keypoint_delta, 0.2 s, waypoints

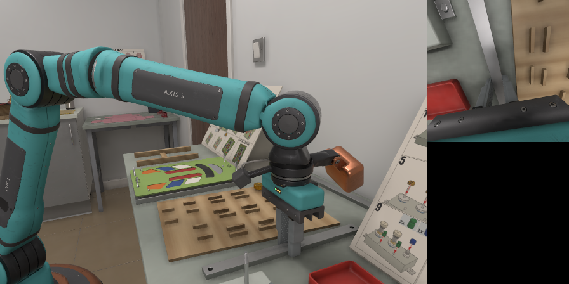R 121 296 435, 0 100 1, -35 -1 94, 22. Camera 310, -1 24 97, 100 4 0

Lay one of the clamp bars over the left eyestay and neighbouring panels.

R496442505498500507504500492
